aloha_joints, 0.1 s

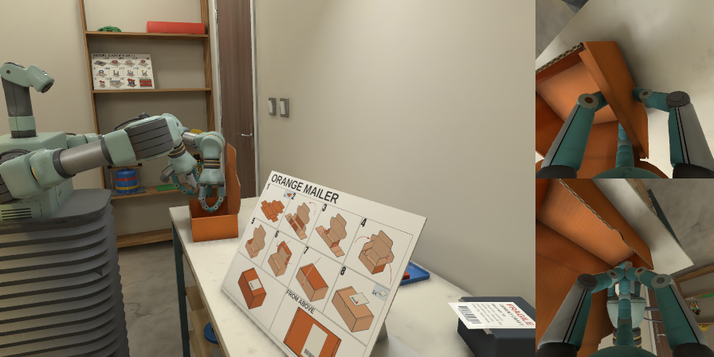R joints 106 22 -94 110 -116 83 140, 493 17 128, 29 29 -91, -32 93 19, 3, tips 0 -10 147, 8 5 146, -8 4 147. L joints 98 22 -101 77 -99 95 117, 557 82 34, -10 -17 -98, -7 98 -17, 3, tips 0 20 143, 8 0 142, -2 0 142. Torso joints 250. Base. Camera 408 -1239 451, 26 94 -23, 96 -27 -2
[1.702, 0.387, -1.766, 1.340, -1.729, 1.652, 2.042, 0.02, 0.000, 0.020, 0.143, 0.008, 0.000, 0.142, -0.002, 0.000, 0.142, 1.855, 0.389, -1.635, 1.925, -2.028, 1.441, 2.449, 0.02, 0.000, -0.010, 0.147, 0.008, 0.005, 0.146, -0.008, 0.004, 0.147, 0.250, 0.000, 0.000, 0.000]

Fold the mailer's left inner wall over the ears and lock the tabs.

[1.696, 0.389, -1.763, 1.340, -1.726, 1.646, 2.038, 0.13, 0.000, 0.001, 0.133, -0.020, 0.012, 0.120, 0.022, 0.013, 0.119, 1.851, 0.377, -1.625, 1.952, -2.060, 1.438, 2.520, 0.02, 0.000, -0.010, 0.147, 0.009, 0.005, 0.147, -0.008, 0.005, 0.147, 0.250, 0.000, 0.000, 0.000]
